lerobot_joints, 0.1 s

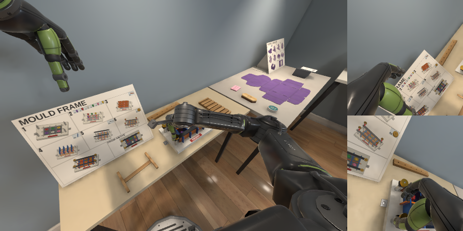R joints 63 40 -68 122 39 -93 71, 464 -125 91, -1 0 -100, 100 -1 -1, 46, tips 17 12 125, 23 73 126, 7 74 126, -10 40 66, -21 39 60. L joints 124 36 -77 101 90 -102 64, 443 127 424, 0 0 -100, -100 0 0, 96, tips 15 12 123, 21 -106 124, 4 -106 125, -13 -107 122, -28 -104 102. Torso joints 355. Base. Camera 102 -24 549, 70 -22 -68, -29 -96 0
{"right_j1.pos": 63.0, "right_j2.pos": 40.4, "right_j3.pos": -67.6, "right_j4.pos": 121.6, "right_j5.pos": 39.4, "right_j6.pos": -93.0, "right_j7.pos": 70.6, "right_grip.pos": 48, "right_thumb_x.pos": 16.6, "right_thumb_y.pos": 12.2, "right_thumb_z.pos": 124.7, "right_index_x.pos": 23.4, "right_index_y.pos": 72.9, "right_index_z.pos": 125.7, "right_middle_x.pos": 6.7, "right_middle_y.pos": 73.5, "right_middle_z.pos": 125.6, "right_ring_x.pos": -10.1, "right_ring_y.pos": 39.8, "right_ring_z.pos": 66.0, "right_little_x.pos": -21.2, "right_little_y.pos": 38.7, "right_little_z.pos": 59.7, "left_j1.pos": 124.3, "left_j2.pos": 36.3, "left_j3.pos": -76.9, "left_j4.pos": 100.7, "left_j5.pos": 90.0, "left_j6.pos": -101.7, "left_j7.pos": 64.2, "left_grip.pos": 100, "left_thumb_x.pos": 15.1, "left_thumb_y.pos": 12.0, "left_thumb_z.pos": 123.1, "left_index_x.pos": 21.1, "left_index_y.pos": -105.7, "left_index_z.pos": 124.2, "left_middle_x.pos": 4.0, "left_middle_y.pos": -106.2, "left_middle_z.pos": 125.3, "left_ring_x.pos": -12.5, "left_ring_y.pos": -106.9, "left_ring_z.pos": 121.5, "left_little_x.pos": -28.1, "left_little_y.pos": -104.4, "left_little_z.pos": 102.2, "t1.pos": 354.6, "forward.pos": 0.0, "left.pos": 0.0, "turn_left.pos": 0.0}

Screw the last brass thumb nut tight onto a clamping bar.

{"right_j1.pos": 63.7, "right_j2.pos": 40.7, "right_j3.pos": -68.2, "right_j4.pos": 119.1, "right_j5.pos": 39.7, "right_j6.pos": -90.7, "right_j7.pos": 69.3, "right_grip.pos": 31, "right_thumb_x.pos": 17.2, "right_thumb_y.pos": 18.4, "right_thumb_z.pos": 124.6, "right_index_x.pos": 23.4, "right_index_y.pos": 72.9, "right_index_z.pos": 125.7, "right_middle_x.pos": 6.7, "right_middle_y.pos": 73.6, "right_middle_z.pos": 125.6, "right_ring_x.pos": -10.2, "right_ring_y.pos": 39.8, "right_ring_z.pos": 65.8, "right_little_x.pos": -20.9, "right_little_y.pos": 38.7, "right_little_z.pos": 59.8, "left_j1.pos": 124.1, "left_j2.pos": 36.3, "left_j3.pos": -77.0, "left_j4.pos": 100.9, "left_j5.pos": 89.9, "left_j6.pos": -101.6, "left_j7.pos": 64.4, "left_grip.pos": 100, "left_thumb_x.pos": 15.1, "left_thumb_y.pos": 12.0, "left_thumb_z.pos": 123.1, "left_index_x.pos": 21.1, "left_index_y.pos": -105.7, "left_index_z.pos": 124.2, "left_middle_x.pos": 4.0, "left_middle_y.pos": -106.2, "left_middle_z.pos": 125.3, "left_ring_x.pos": -12.5, "left_ring_y.pos": -106.9, "left_ring_z.pos": 121.5, "left_little_x.pos": -28.1, "left_little_y.pos": -104.4, "left_little_z.pos": 102.2, "t1.pos": 356.4, "forward.pos": 0.0, "left.pos": 0.0, "turn_left.pos": 0.0}
